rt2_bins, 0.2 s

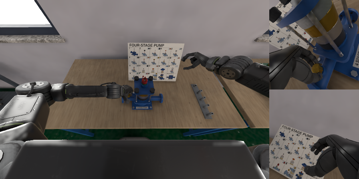R 517 -284 1092, 30 50 -81, 94 0 34, 38, tips 13 14 104, 20 65 105, 5 64 105, -8 34 55, -17 33 50. L 428 41 890, 0 0 -100, -86 52 0, 23, tips 13 -22 105, 20 -57 105, 5 -58 106, -8 -34 55, -18 -32 50. Base. Head 0 57. Camera 123 -2 1440, 54 0 -84, 0 -100 0

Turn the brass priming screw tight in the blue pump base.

0 128 128 128 128 128 128 134 128 128 128 128 128 128 128 128 128 128 128 128 128 128 128 127 129 128 127 130 50 238 129 117 124 127 131 126 128 136 126 128 128 126 128 127 128 128 128 128 128 128
